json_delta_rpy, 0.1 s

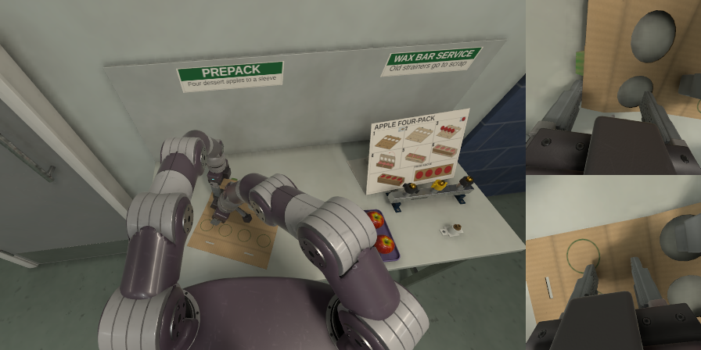R 442 177 18, 11 40 -91, 96 -27 0, 48. L 574 171 37, 0 0 -100, -96 27 0, 81. Base. Head 0 53. Camera 17 0 857, 60 0 -80, 0 -100 0

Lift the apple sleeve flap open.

{"left": {"position": {"x": -4.8, "y": 1.6, "z": 10.0}, "grip": 0.85}}
